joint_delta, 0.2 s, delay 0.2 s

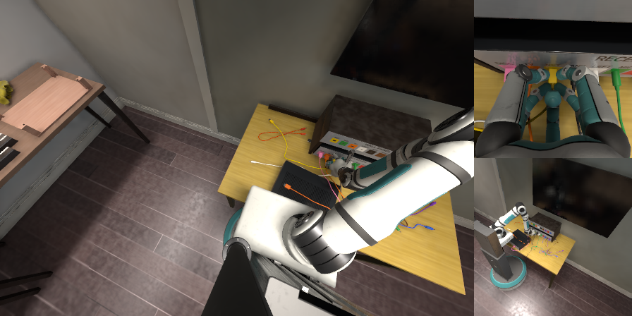R joints 31 47 130 146 43 -34, 534 -171 815, 71 2 -70, -55 -61 -57, 20, tips 0 -22 146, 21 -7 147, 4 10 144, 12 -17 93, -11 -1 144. Torso joints 714. Base. Camera -2 208 1637, 39 16 -91, 37 -93 0

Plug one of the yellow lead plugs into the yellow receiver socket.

R510502508498515490496t500500500i501500500m493487491r500500501l517503490 B500500500
